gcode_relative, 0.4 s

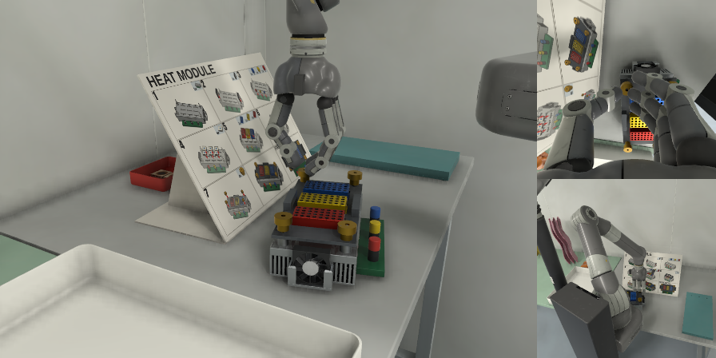R 450 133 114, 0 0 -100, -86 -51 0, 8, tips 0 -19 176, 30 17 178, 0 12 176, -30 17 178. Base. Camera -68 699 361, 69 -63 -35, -68 -73 0

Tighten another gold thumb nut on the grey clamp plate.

G91 G1 X-0.2 Y0.4 Z0.0 A-0.1 B0.1 C48.2 S13.8
M100 (middle) 0.0 1.4 0.2
